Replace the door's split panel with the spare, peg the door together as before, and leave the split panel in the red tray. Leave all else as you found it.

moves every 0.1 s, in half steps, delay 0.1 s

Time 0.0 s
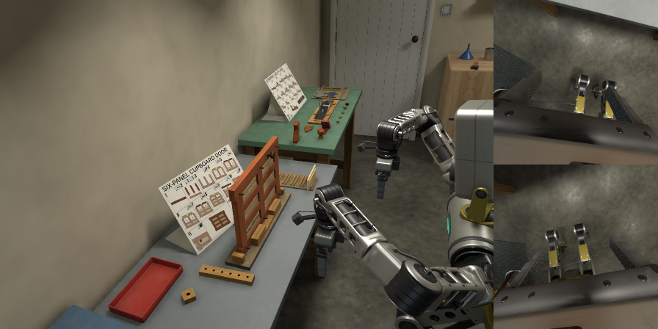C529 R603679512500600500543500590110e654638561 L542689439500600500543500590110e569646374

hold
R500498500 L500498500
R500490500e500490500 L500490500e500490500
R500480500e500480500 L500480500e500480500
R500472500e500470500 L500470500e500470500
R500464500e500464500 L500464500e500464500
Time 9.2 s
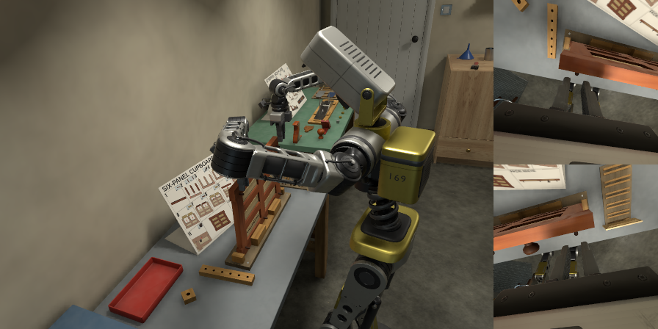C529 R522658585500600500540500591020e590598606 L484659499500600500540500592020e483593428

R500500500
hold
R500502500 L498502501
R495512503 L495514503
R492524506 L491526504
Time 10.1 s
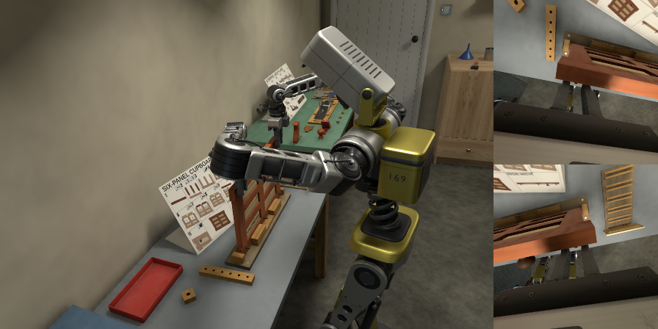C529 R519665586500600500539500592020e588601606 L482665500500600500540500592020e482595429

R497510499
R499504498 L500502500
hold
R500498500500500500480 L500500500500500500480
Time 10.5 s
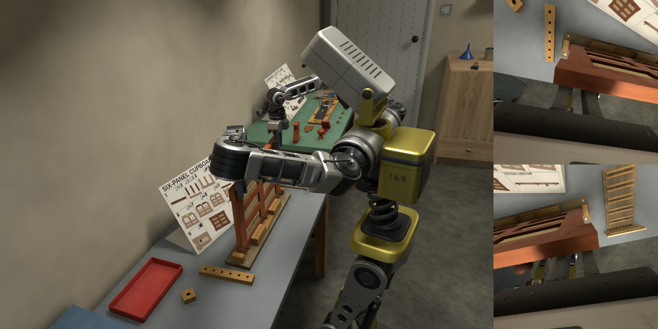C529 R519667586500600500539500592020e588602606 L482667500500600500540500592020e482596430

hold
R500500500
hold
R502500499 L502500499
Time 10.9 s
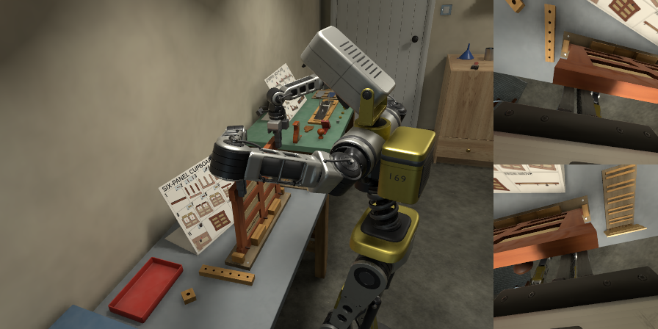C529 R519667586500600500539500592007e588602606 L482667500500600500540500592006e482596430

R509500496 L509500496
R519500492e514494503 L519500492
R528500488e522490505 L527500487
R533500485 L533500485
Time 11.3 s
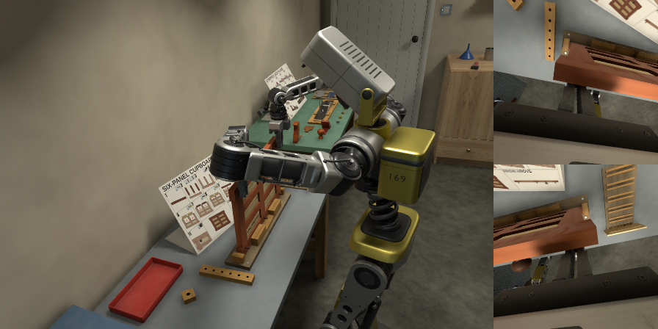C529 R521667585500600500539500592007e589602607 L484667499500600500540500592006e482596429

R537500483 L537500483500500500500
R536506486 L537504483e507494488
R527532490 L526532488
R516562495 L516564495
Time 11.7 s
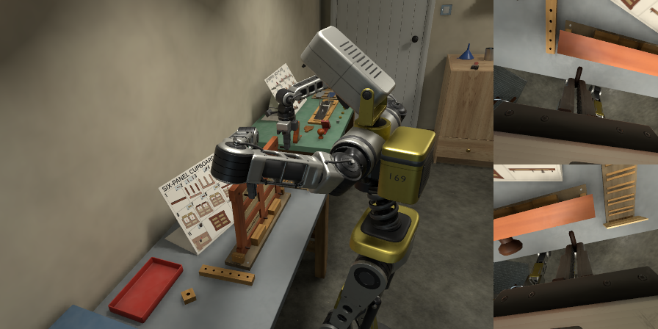C529 R529667582500600500539500592007e595601608 L491667496500600500540500592006e483596426

R509586499 L509586496e480546513
R509596499 L508594494e479556516
R512598497 L508598494e480566513
R512598497 L509598496e482566512
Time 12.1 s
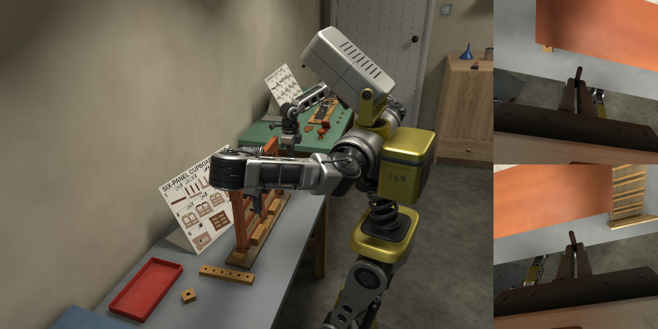C529 R531684581500600500539500592007e594608610 L494684495500600500540500592006e479604429

R512598497 L509598496e486572512
R512598497 L510598493
R511598498 L510598493
R511596498e482546495 L510596493e499570513
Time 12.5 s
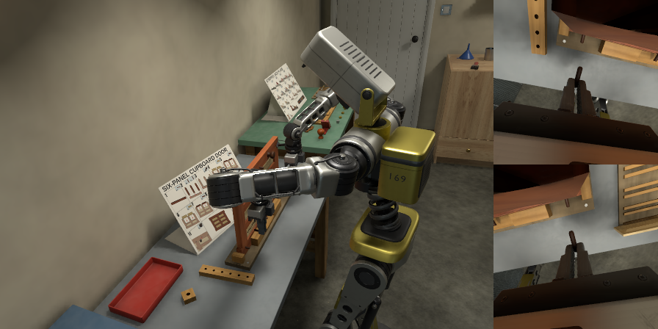C529 R534706581500600500539500592007e591618610 L496706493500600500540500592006e476619432

R512596500e481546493 L508596494e502570513
R511594498e482548490 L508594494e502558518
R509578499 L508576497e503544522
R504558499 L503556498e504534517
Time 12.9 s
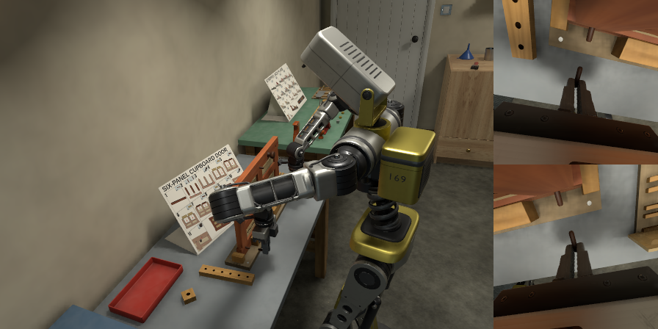C529 R536727580500600500539500592007e587629609 L498727492500600500540500592006e476632436

R502534499 L500534500e502518511
R500518500 L500520500
R500512500 L502512499
R500510500 L500510500
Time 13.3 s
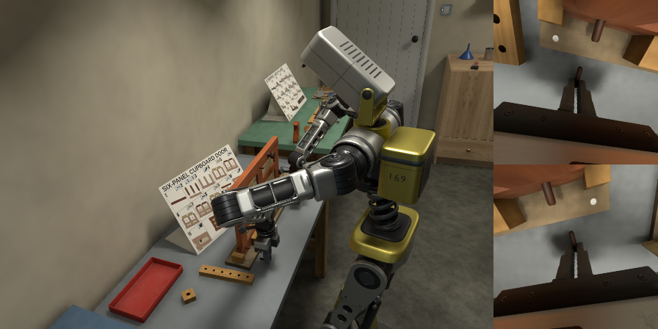C529 R537736580500600500539500592007e585634607 L499736492500600500540500592006e476637439

R500506500500502500500 L498506501
L500502500
hold
hold
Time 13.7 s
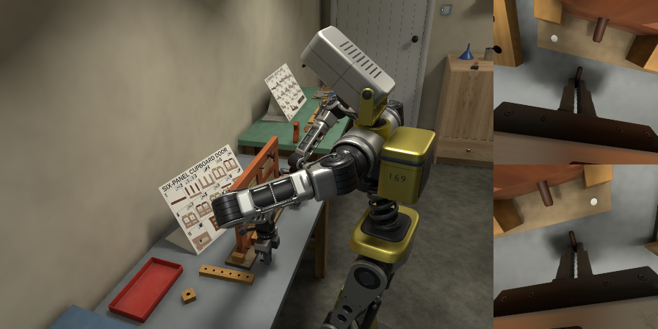C529 R537737580500600500540500592007e585635607 L499737492500600500540500592006e477638440

R500500500500500500513 L500500500500500500513
hold
hold
hold
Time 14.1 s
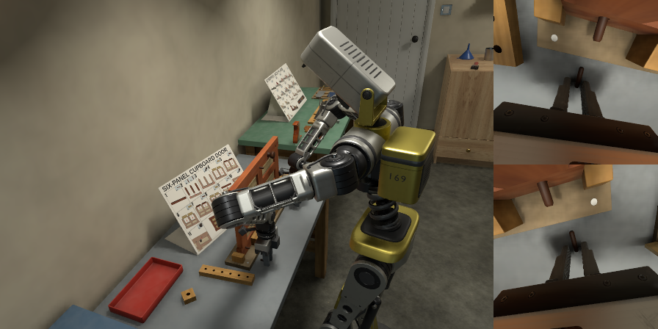C529 R537737580500600500540500592020e585635607 L499737492500600500540500592019e477638439

R500498500 L500498500
R500488500 L500488500
R500474500 L499474503
R498448504500504500500 L503448515
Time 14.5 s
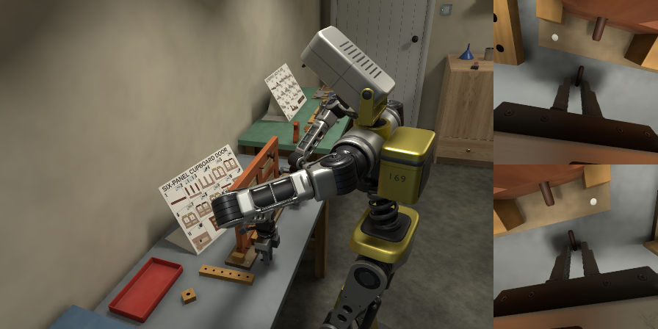C529 R537736580500600500540500592020e585635607 L499736492500600500540500592019e477638439

R497430507500510500504 L507426529
R496434505500522500500 L510416544e491458523
R496448505500532500505 L511416553e491454537
R497446507500536500500 L513416556
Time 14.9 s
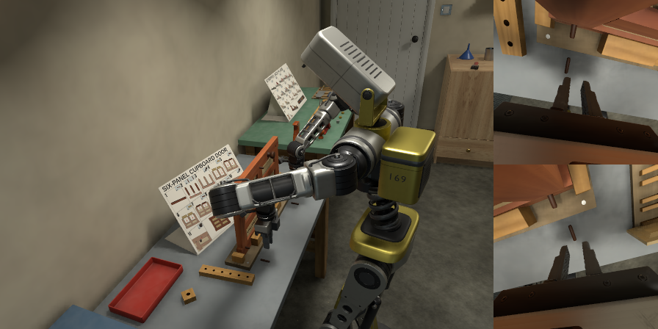C529 R536722581500600500551500586027e589628609 L500720499500600500540500592019e475631440

R496436508500536500500 L513416556
R494428509500534500500 L513416556
R494426509499534498505 L511416557
R494426509499534498500e513460501 L511416557
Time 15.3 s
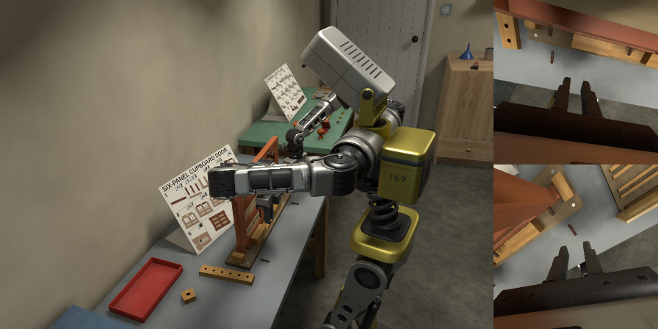C529 R535708583500600500572500570032e593621611 L503701512500600500540500592019e474622449

R494426509500534500500 L511416557
R495424511500536500500 L513416556e510456548
R495424511500536500505 L513416556e513456549
R494426509500534500500 L511416557e516456547
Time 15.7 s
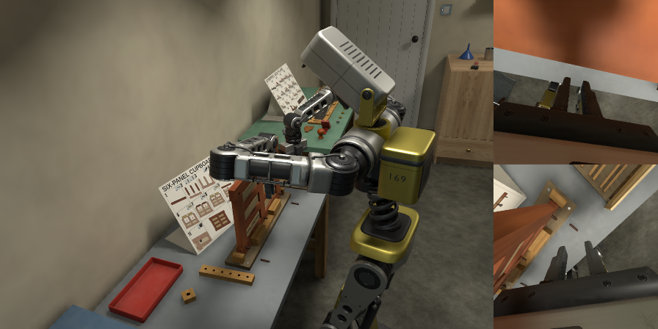C529 R534691585500600500588500548037e597613611 L506683524500600500540500592019e476613459

R494426509500534500500 L510418558
R492424510500534500500 L505418559
R494426509499534498505 L497424557
R494426509499534498500 L479452545
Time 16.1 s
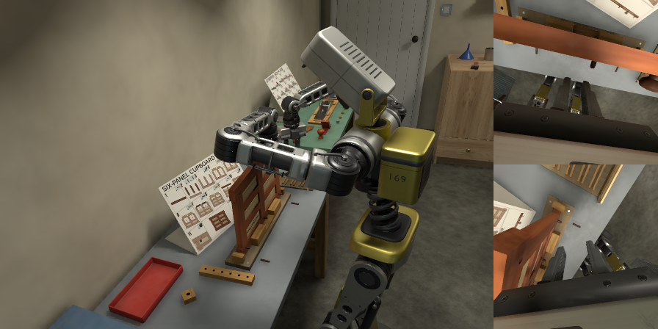C529 R533675587500600500597500524042e600606611 L507664537500600500540500592019e480605469

R494426509500534500500 L468480531
R492436510500536500500e503466491 L476496514
R491444511500536500504 L491500504
R486448514500534500500 L498500501
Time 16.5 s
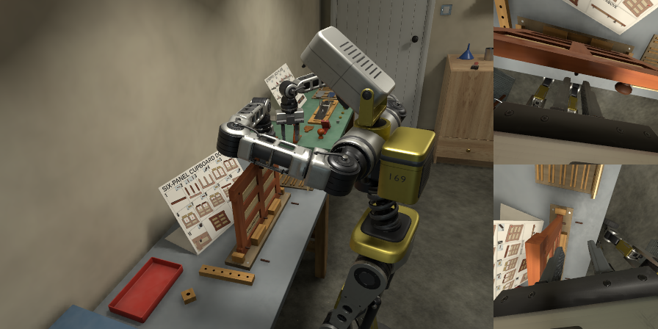C529 R531660589500600500600500497046e601600609 L502660542500600500540500592019e481603473

R476450518500532500500
R458464530500532500500
R446480538500532500500
R451494535502528499500
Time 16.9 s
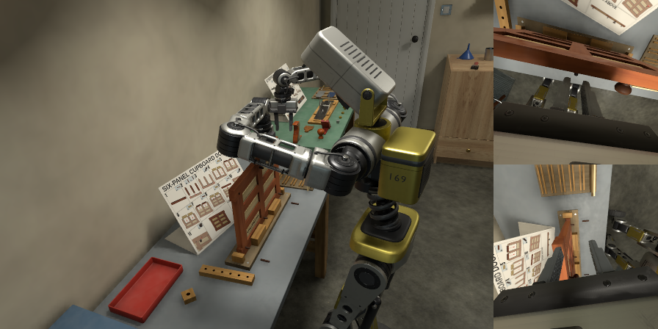C529 R524651595500600500596500472046e597596607 L502660542500600500540500592019e481603473

R463500524502520499500
R482502512500510500500
hold
hold
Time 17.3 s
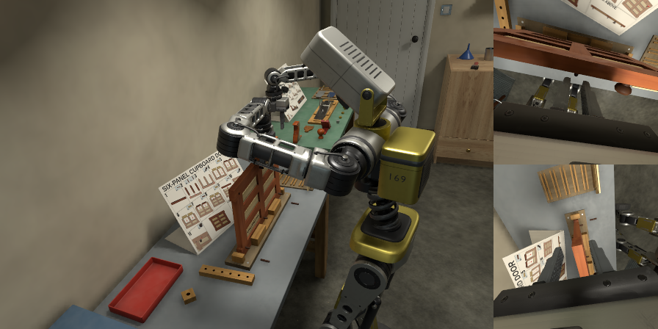C529 R518650599500600500592499460046e590596605 L502660542500600500540500592019e481603473

hold
L494512502
L491524504500498500500
L491526504
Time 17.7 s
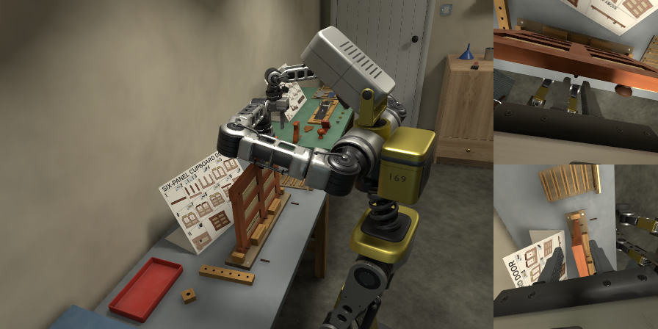C529 R518650599500600500592500461046e590596605 L502662543500600500540500592019e481603473

L495520503
L497518502
L498516501
L500510500
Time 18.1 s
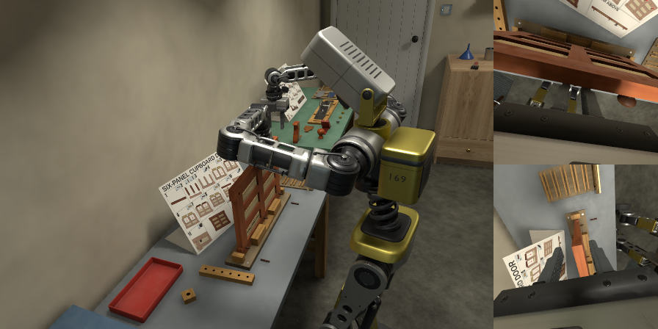C529 R518650599500600500592500461046e590596605 L500666543500600500539500592019e481606474

hold
L500500500
L500500500500500500480
hold
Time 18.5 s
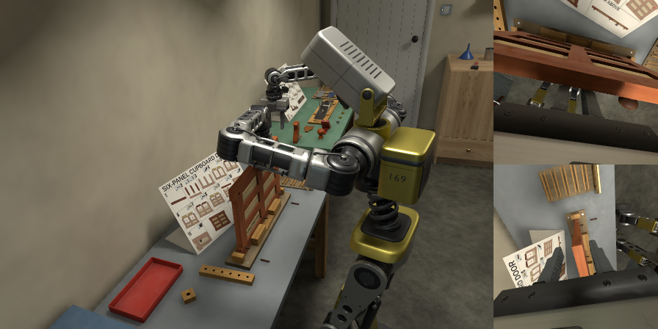C529 R518650599500600500592500461046e590596605 L500667543500600500539500592017e481607474

hold
hold
hold
L509500496e502492499
R498500497 L519500492
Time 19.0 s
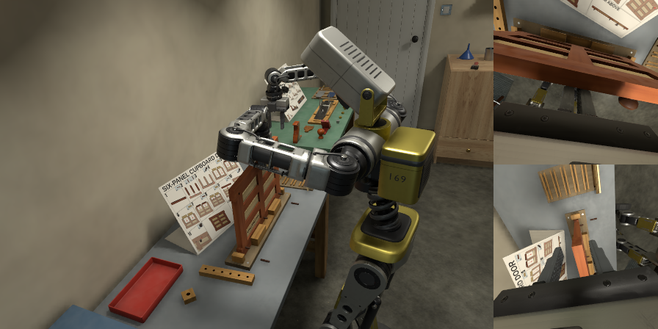C529 R518650599500600500592500461046e590596605 L501667543500600500539500592006e481607474

R491500479 L527500487
R481500457 L533500485
R470500433e465486480 L537500483
R463502419e455484472 L536504481
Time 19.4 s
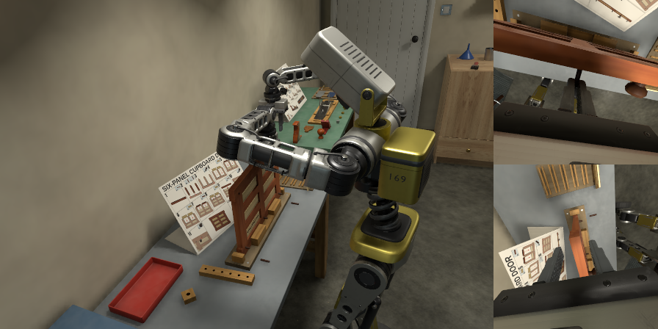C529 R515650592500600500592500460046e588595604 L507667540499600500539500592006e481605474

R462502413 L523532480
R462502410 L508564480
R462502413 L500586478e489536491
R462502413 L499594477e490540492
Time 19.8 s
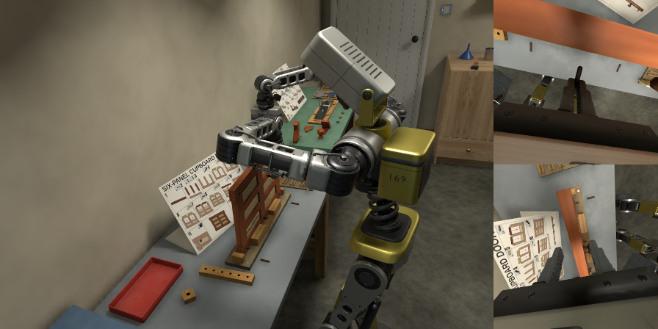C529 R507651573500600500592500461046e577593597 L511676536500600500539500592006e480608473

R462502413 L502596474e491546494
R463506414 L501598473e492550491
R467518424e474502472 L500598474e496552493
R474530438e461508463 L501598476e497552495
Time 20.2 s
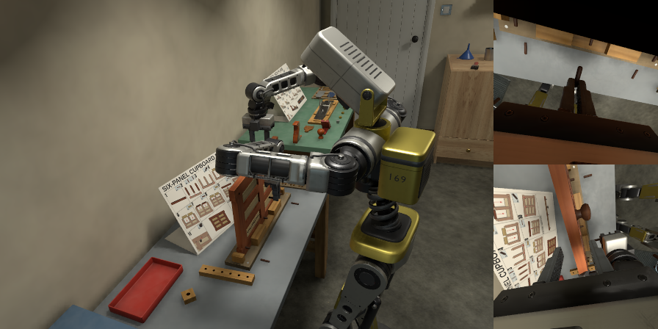C529 R499652555500600500592500461046e565592587 L511698530500600500539500592006e478618471

R485540467e474516479 L501598476e499552496
R495544489 L502598474e501554494
R500538500 L501594476e504552495
R501532502 L502592477e507554496
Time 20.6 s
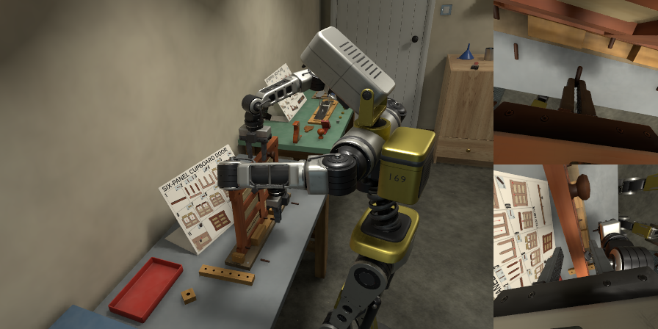C529 R496660548500600500592500461046e559595582 L512719525500600500539500592006e478630470

R500522500 L501578483e509548499
R500516500 L501560490e508534502
R501510502 L501536497
L500518500
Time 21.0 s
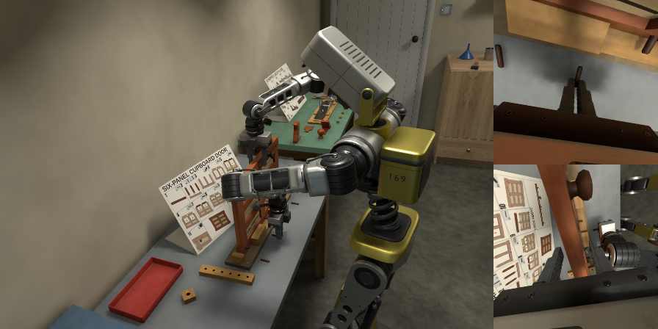C529 R496665548500600500592500461046e558597583 L512735522500600500539500592006e480640470

L500512500
R499498498 L500510500
L500506500
hold
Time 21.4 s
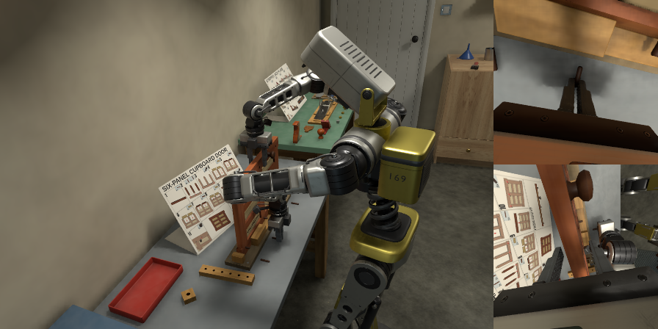C529 R496665548500600500592500461046e558597583 L512737522500600500539500592006e481642471

hold
R500500500500500500460 L500500500500500500514
R500500500500500500460
R500500500500500500466
hold
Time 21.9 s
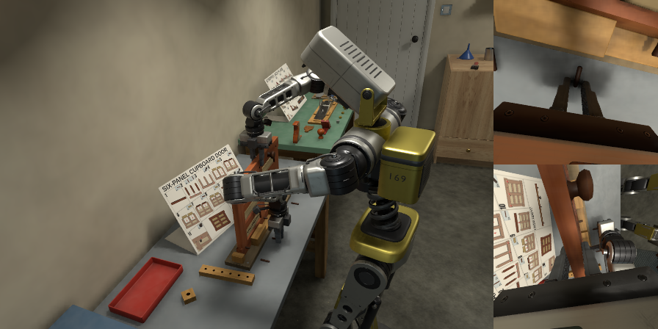C529 R496665548500600500592500461022e558597583 L512737522500600500539500592020e481642471

hold
R500492500
R500484500
R498474501
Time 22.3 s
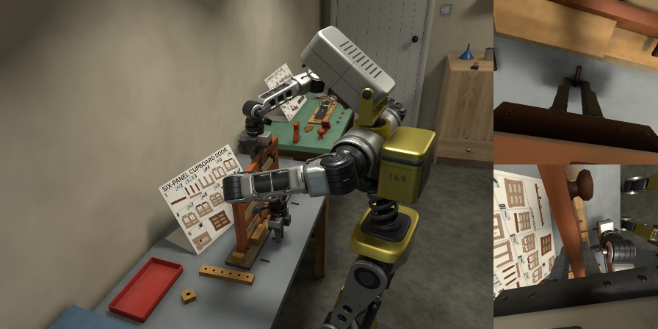C529 R496664548500600500592500461022e558597583 L512738522500600500539500592020e481642471

R498470501
R500464500
R502460503 L500498500
R514462524 L500488500
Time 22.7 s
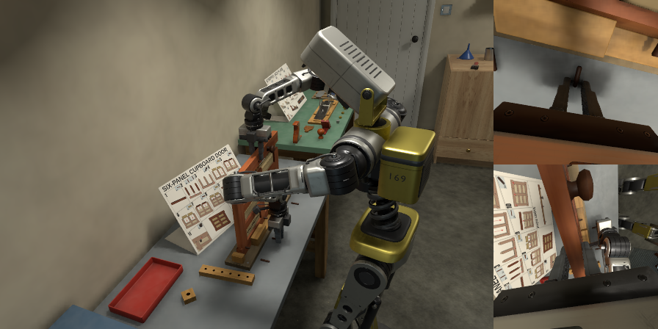C529 R496658548500600500592500461022e559595582 L512737522500600500539500592020e481642471

R526470550 L500474500500502500500
R537484574 L497450502499506498500
R543494587 L494432502499512498504
R549502592 L493438500497524499500e489454495
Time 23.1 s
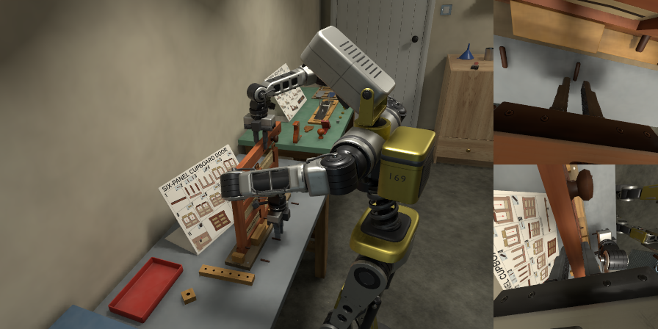C529 R502653561500600500592500461022e566592589 L511729522500600500542500591020e479638470

R549502592 L493450500494532499503e494460502
R547502593 L491448501494534499500e494460499
R546502592e562506536 L490440499496536498503e495454496
R548504591e561506531 L487434499496536498500
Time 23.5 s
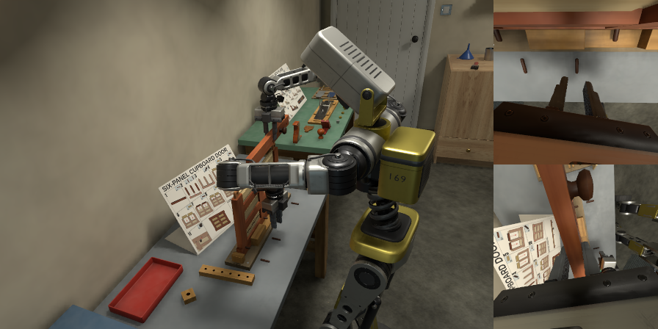C529 R512653581500600500592500461022e580594600 L509717522501600497562502578030e477629469

R546502592 L487432499494534499503
R547502593 L488432500494534499500
R549504592 L488432500496536498503
R551512588 L488430500496536498500
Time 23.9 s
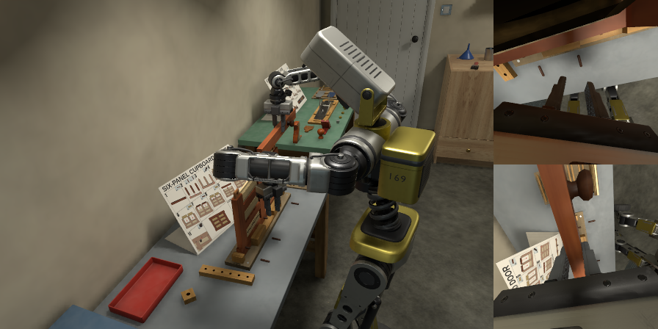C529 R523654601500600500592500461022e593597606 L507702522501600493581503559036e477619467

R553522580 L488432500494534499503
R555544557e555522514 L487432502494534499500
R556566527e554526512 L487430502497534499503
R550578496e548532511 L486430500497534499500
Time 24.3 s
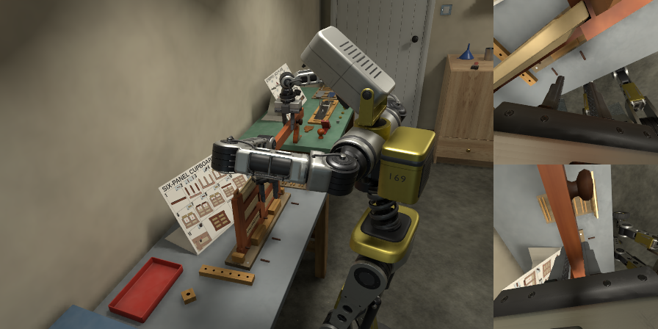C529 R534662616500600500592500461022e605602610 L504687522500600490593503535042e477611464

R543584474e537530509 L487432499494536499503
R538586463e530528506 L487432502494536499500
R537588459e525528505 L488434500494534499503
R536588457e522530505 L488444500496534498500
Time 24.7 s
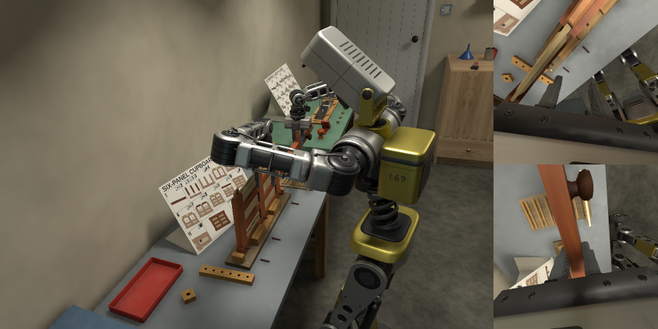C529 R544681611500600500592500461022e613608612 L501672522498599488600503509048e478604463

R535586458e512530504 L485452503496534498500
R536586460 L473454503494534499500
R537586459e514542503 L462454504494534499500
R537586459 L450470504496534498500
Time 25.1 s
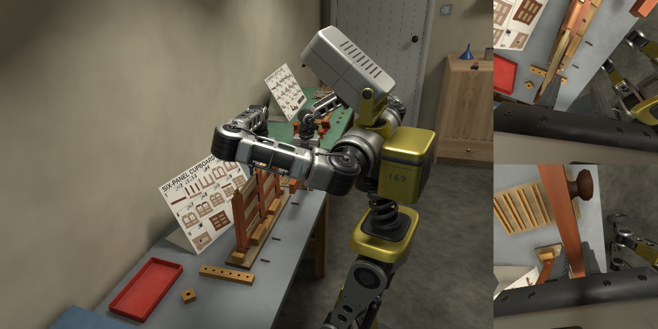C529 R552700602500600500592500461022e616615613 L496661523496599485599502483048e479600462

R535586462 L445490507497532499500e499500498
R530588466e499548498 L456512505497526499500
R526590471 L473526503497518499500
R518578483 L487520502498508501500
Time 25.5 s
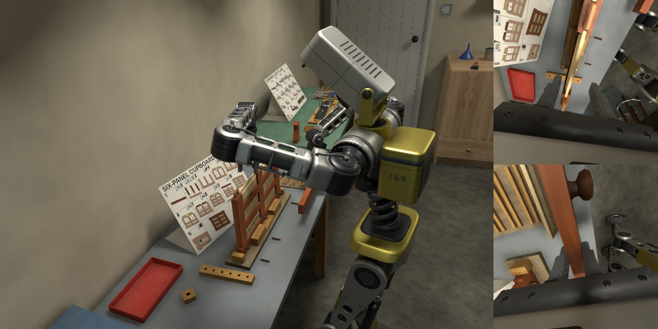C529 R559720594500600500592500461022e617625614 L487660524494599484593499462048e479600461

R506558494 L496506501
R499534498
R500518500
R500510500
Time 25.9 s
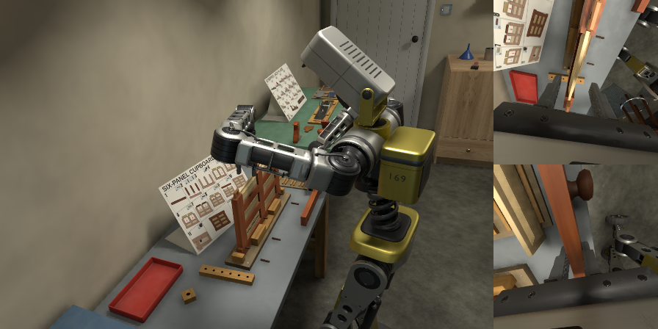C529 R560732592500600500592500461022e614632613 L485661524493598484592500461048e479601462

R500510500
hold
hold
hold
L500524500
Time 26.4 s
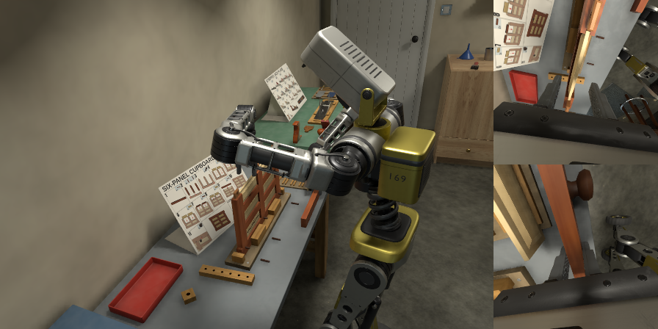C529 R560733592500600500592500461022e613633613 L485661524493598484592500461048e479601462

L500550500
L500572500
L501580502
L502574499e496530508
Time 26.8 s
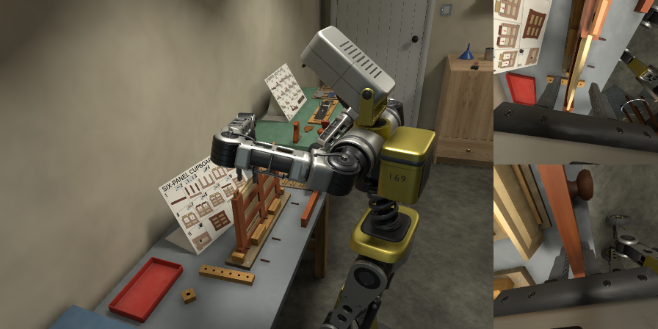C529 R560733592500600500592500461022e613633613 L485671524493598484592500461048e478606463

L502560499e498522508
R500500500500502500500 L500542500
L500526500
L500510500
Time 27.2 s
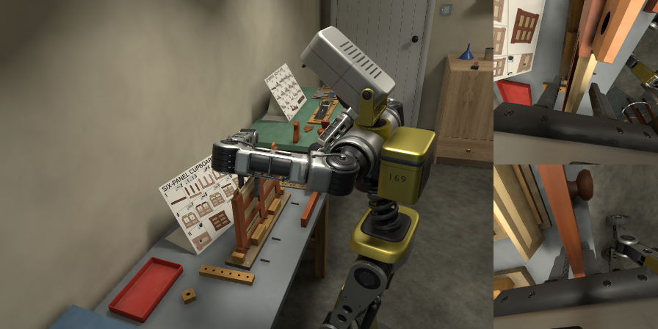C529 R560733592500600500592500460022e613633613 L486684524493598484592500461048e477612465

L500504500
hold
R500500500500500500523 L500500500500502500460
L500498500500502500460
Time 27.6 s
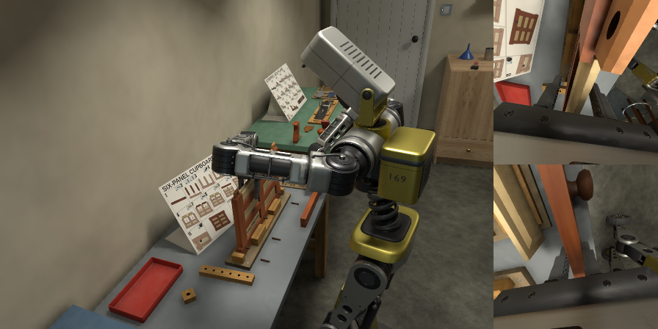C529 R560733592500600500592500460022e613633613 L486686524493598484592500461048e477613465

L500498500500500500460
hold
R500494500 L500490500
R500482500 L500472500
